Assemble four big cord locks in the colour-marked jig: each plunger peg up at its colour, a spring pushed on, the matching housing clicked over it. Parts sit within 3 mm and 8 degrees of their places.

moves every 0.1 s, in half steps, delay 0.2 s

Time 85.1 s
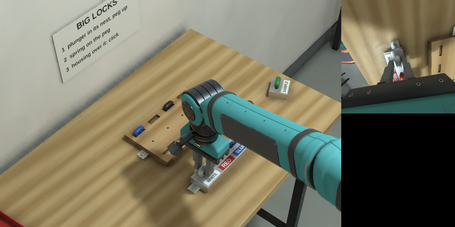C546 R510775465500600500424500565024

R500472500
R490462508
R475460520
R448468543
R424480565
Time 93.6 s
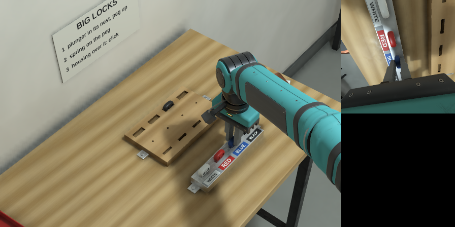C546 R530775488500600500424500565024

R502496499
R501484497
R497470499
R490460508
R475460520
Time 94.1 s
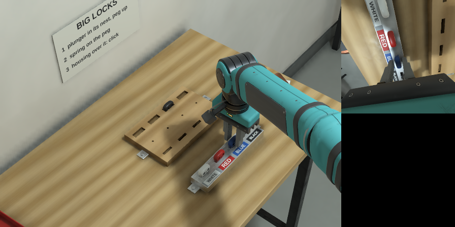C546 R530774488500600500424500565024

R448470545
R422480565
R403490583
R391496592
R388498595
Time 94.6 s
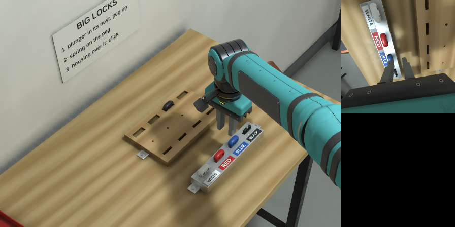C546 R522768495500600500424500565024

R384498596
R387500597
R388506595
R406520580
R426532559
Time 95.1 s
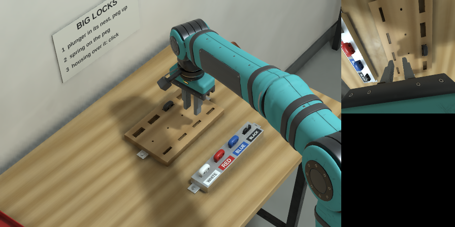C546 R500768514501600500424501565024

R456540536
R479540518
R494536507
R498526501
R501516497
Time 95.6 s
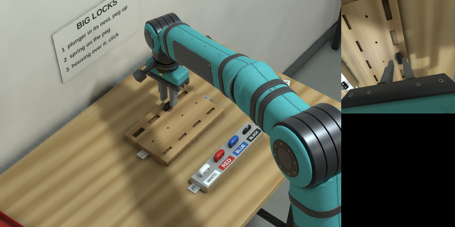C546 R488775524500600500424501565024

hold
hold
hold
hold
R500498500500500500476
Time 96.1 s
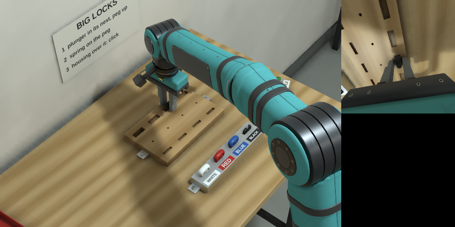C546 R488778523500600500424500565024

hold
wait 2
R501494497
R501486497
R501472497
R502458499
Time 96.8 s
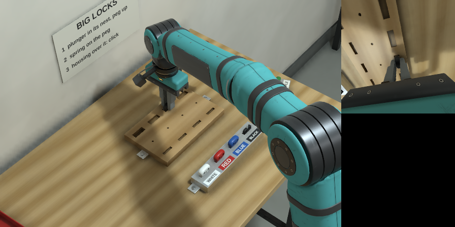C546 R488778524500600500424500565012

R509448495
R524440489
R547444476
R576456463
R602474452
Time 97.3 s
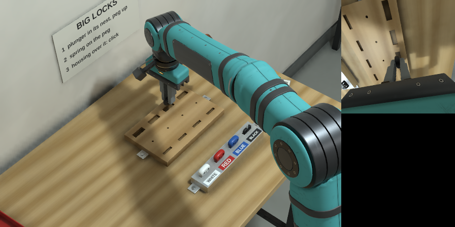C546 R490770523500600500424500565012

R616486444
R621494440
R623496440
R625498439
R625498439
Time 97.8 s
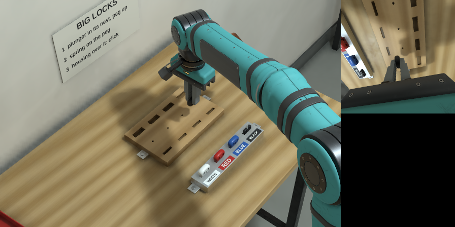C546 R510765514500600500424500565012

R621500442
R614502445
R593508453
R568514464
R543514478
